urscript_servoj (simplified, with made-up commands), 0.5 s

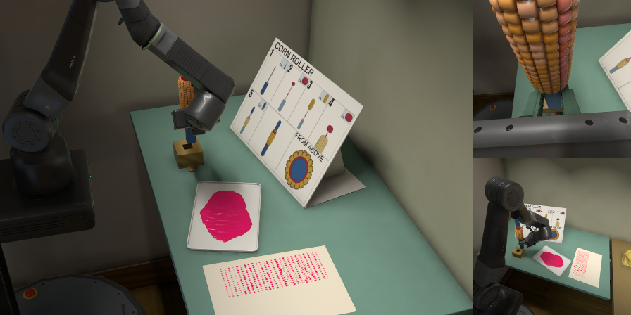R joints 15 37 95 52 77 47, 448 28 154, -3 80 -60, 100 3 0, 23. Torso joints 453. Base. Camera 215 -1463 1125, 19 79 -59, 97 -24 0
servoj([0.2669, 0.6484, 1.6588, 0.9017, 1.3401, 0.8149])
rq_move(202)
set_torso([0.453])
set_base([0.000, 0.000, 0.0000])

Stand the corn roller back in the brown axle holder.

servoj([0.2082, 0.7211, 1.7000, 0.9888, 1.2660, 0.7373])
rq_move(228)
set_base([0.000, 0.000, -0.0001])
